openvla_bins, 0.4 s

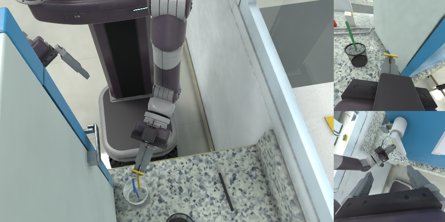R -228 -50 720, 61 60 52, -71 71 2, 94. L -72 155 824, -32 94 -8, -94 -31 15, 5. Camera 964, 0 -45 -89

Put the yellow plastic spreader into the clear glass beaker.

128 128 128 128 128 128 255 128 139 148 128 128 128 0
